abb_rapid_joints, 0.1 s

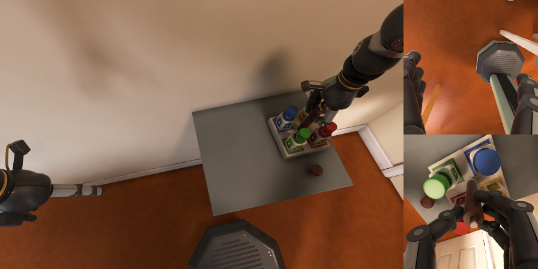R joints 120 51 -122 105 -77 16 160, 520 -319 174, 1 1 -100, 94 -34 1, 24, tips 0 -18 144, 23 12 145, 0 24 148, -23 13 145. L joints -10 132 15 123 -65 34 -130, 411 380 278, 0 0 -100, 0 -100 0, 126, tips 0 76 145, 23 -74 147, 0 -74 147, -23 -74 147. Torso joints 692. Base. Camera 295 65 707, 41 -4 -91, -22 -97 -6
T_ROB_R: MoveAbsJ [120.3,50.9,-122.4,104.6,-76.6,15.7,159.9], vmax, fine, tool0;
T_ROB_R: g_MoveTo 24.5;
T_ROB_R: Set_thumb [0.0,-18.3,144.1];
T_ROB_R: Set_index [23.0,12.0,144.6];
T_ROB_R: Set_middle [0.0,23.9,147.7];
T_ROB_R: Set_ring [-23.0,12.8,144.8];
T_ROB_L: MoveAbsJ [-9.9,131.8,14.6,123.3,-65.4,34.0,-129.8], vmax, fine, tool0;
T_ROB_L: g_MoveTo 126.1;
T_ROB_L: Set_thumb [0.0,75.7,144.9];
T_ROB_L: Set_index [23.0,-74.1,146.5];
T_ROB_L: Set_middle [0.0,-74.1,146.5];
T_ROB_L: Set_ring [-23.0,-74.1,146.5];
Set_torso [691.6];
Set_base [0.0,0.0,0.0];

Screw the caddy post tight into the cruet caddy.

T_ROB_R: MoveAbsJ [122.1,50.4,-124.7,105.0,-75.5,16.7,143.7], vmax, fine, tool0;
T_ROB_R: g_MoveTo 30.7;
T_ROB_R: Set_thumb [0.0,-23.8,144.1];
T_ROB_R: Set_index [23.0,19.0,145.1];
T_ROB_R: Set_middle [0.0,27.8,147.2];
T_ROB_R: Set_ring [-23.0,19.3,145.3];
T_ROB_L: MoveAbsJ [-9.8,131.9,14.7,123.2,-65.5,34.2,-129.9], vmax, fine, tool0;
Set_torso [690.4];
Set_base [0.0,-0.1,0.0];
